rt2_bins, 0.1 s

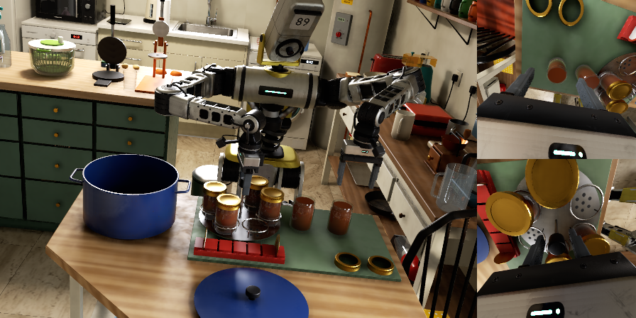R 449 -85 128, -1 0 -100, -99 -16 1, 48. L 492 232 203, 0 0 -100, 1 -100 0, 83. Base. Camera 1859 -167 817, -92 4 -39, -1 99 12

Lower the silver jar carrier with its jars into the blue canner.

0 128 128 127 128 128 128 145 128 128 128 128 128 128 62 128 128 128
